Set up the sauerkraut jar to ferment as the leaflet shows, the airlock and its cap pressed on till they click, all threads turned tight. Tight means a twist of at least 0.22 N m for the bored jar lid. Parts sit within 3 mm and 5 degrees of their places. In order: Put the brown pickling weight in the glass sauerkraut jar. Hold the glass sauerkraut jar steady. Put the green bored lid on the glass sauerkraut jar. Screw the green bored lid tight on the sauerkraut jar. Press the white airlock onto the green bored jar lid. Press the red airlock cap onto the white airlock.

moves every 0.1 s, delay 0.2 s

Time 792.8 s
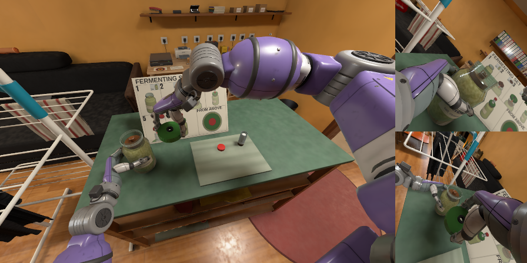C544 R473570327501600500406501535075t515505625i524596627m506593625r490542556e571528318 L444600327560514578579500439090t515505624i521399626m504400626r487402622e445608201 E477544

R443495502501495501500
R450503502500495501500
R466513501
R484518501501499500500 Li500527503r501511501
R496516502
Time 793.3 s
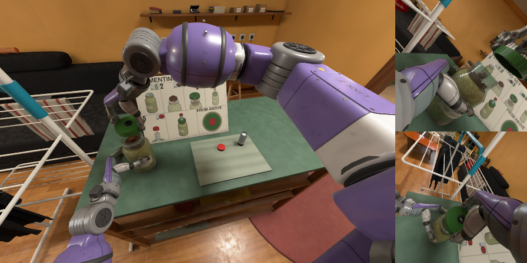C544 R446569328500600499403500526075t515505625i524596627m506593625r490542556e544527322 L444600327560514578579500439090t515505624i521400626m504401626r487402622e445608201 E477544

R499510501
R500505501500500501500
R501503501
hold
hold
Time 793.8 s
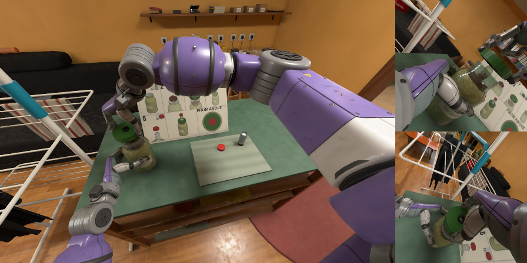C544 R444573328500600500403500526075t515505625i524596627m506593625r490542556e543530322 L444600327560514578579500439090t515505624i521399626m504400626r488401622e445608201 E477544

hold
R502505500498500500500
R503510500497500501500
R503512500
R501512500e502503500 Li499526503
hold
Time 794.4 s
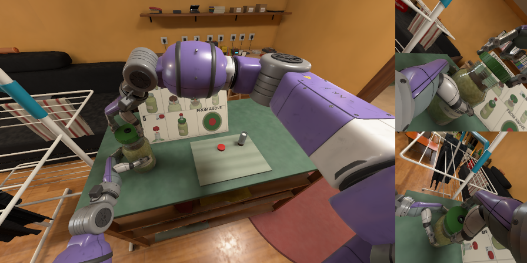C544 R445576328499600498403500526075t515505625i524596627m506593625r490542556e544531322 L444600327560514578579500439090t515505624i521399626m504400626r488401622e445608201 E477544

hold
R501501500
hold
R502501500500503500500t501520499i498494501m501484499r500501500
R502502499500519500500t502525498i498491501m501481498e498502500
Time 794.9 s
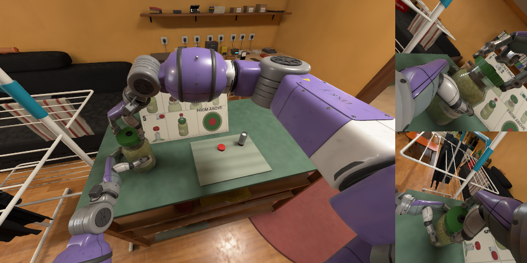C544 R445579328499600498403499526074t515506625i524596627m506594625r490542556e544532322 L443600327560514579579500439090t515504625i521399626m504400625r488401622e445608201 E477544

R502502498499538499500t502526498i498490502m501480498
R501502498499550499500
R501502498500553500500m500479498
R500502498500555500500
R500502498500556499500
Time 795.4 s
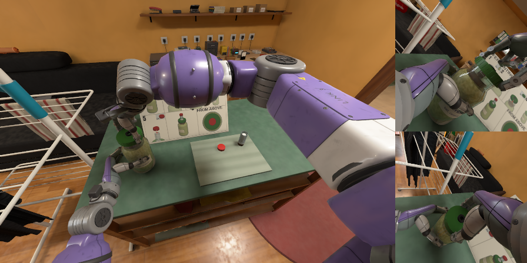C544 R445579328498600498426500567074t516507625i523597627m506594625r490543556e540531322 L443600327560514579579500439090t515504625i521399626m504400625r488401622e445608201 E477544

R499502498500556499500
R499502498500556499500e446487480
R499502499500555499500t499526497e451482477
R499502499500557499500 Li499526503m500522499r501513502
R500502500500557499500e453498470
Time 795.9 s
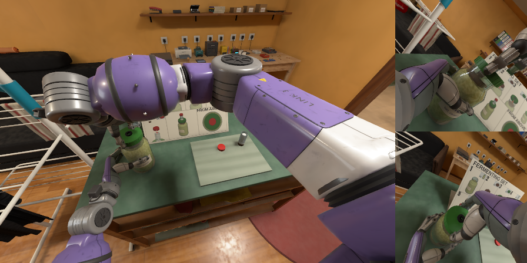C544 R444578327497600501527500596074t517506625i523596627m506593625r490543556e511526313 L443600327560514579579500439090t515504625i521398625m504399625r488400621e445608201 E477544

R500503500500556499500t498525498i499492501m500483498e457493466
R500502500500543500500t499512500i500497501m500493500e466493471
R500501501500525500500t500501500i500501500m500501500
R502501501499511500500t500499500i500502499m500502500e489499491
R502501501498504499500t500499500m500502500
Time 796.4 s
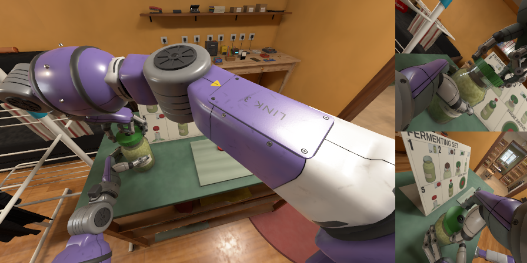C544 R444578328499600503592500539075t517504625i524595627m506593625r490543556e492524299 L443600327560514579579500439089t515503625i521398625m504399625r488400622e445608202 E477544

R502500501498498500500t500499500m500503500
R502501500499493500500t501498500i500502499m500504500
R501501500500478500500t500492500i500507498m500505500r500498504e517495516
R500501499500460500500t499491500i500511497r500499505e528495525
R500500499499450500500t499495500i501513496r500499505e536494528
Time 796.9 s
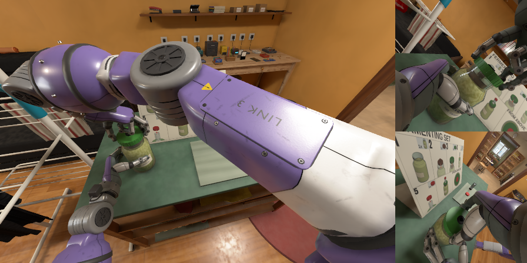C544 R444579328500600500591500541082t517499624i523595627m506597625r490543556e494523301 L443600327560514579579500439089t515503625i521398625m504399625r488400622e445608202 E477544

R500500500500448500500t499499500r500499505e538494526
R500500500500447500500t499501500i500502499r500499505
R500500499499447500500e544495522
R501500499499448500500i500498501
R501501499500447500500i500498501
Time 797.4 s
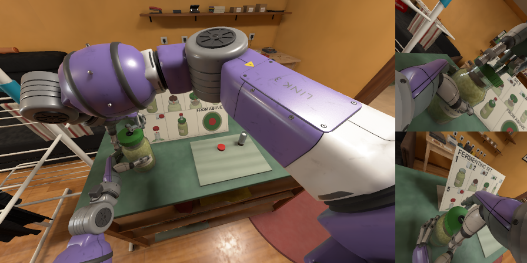C544 R444579328500600500531500595096t515493624i524607624m506600625r490541564e511520312 L444600327560514578579500439090t515503625i521398625m504399625r488400622e445608201 E477544

R501500500500446500500i500497501
R501501500499447500500i500496501
R500501501499449500500i500496501
R499501502499450500500e528504504
R499500502499459501500t500505500i500495500m500495500e516498501
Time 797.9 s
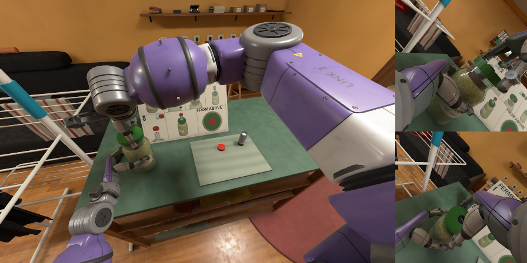C544 R445579328501600500430500572093t515493624i524602625m506600625r490541566e538520321 L444600327560514578579500439090t515503625i521398625m504399625r488400622e445608201 E477544

R499499502499474501500
R499500501499487501500t500505500i500497500m500495500
R500502500499495500500t500505500i500496500m500495500
R500501501500499500500t500505500i500496500m500495500
Rt500505500m500495500
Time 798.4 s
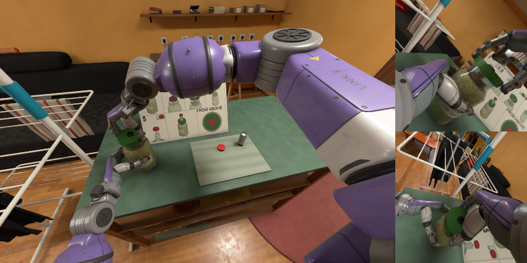C544 R445580328500600500404500527083t515498624i523596626m506595625r490541566e543522321 L444601327560514578579500439090t515503625i521398625m504399625r488400622e445608202 E477544

Rt500499500i500496500m500501500
R500500500m500501500
R500500500500503500500t500508501i500498500m500496500
R501501499500518499500t501520500i500493500m500490499r500500498e498507501 Lt502438489m500523500r500512502
R501501499500535499500t501530498i499486501m500485499r500500497e492512501
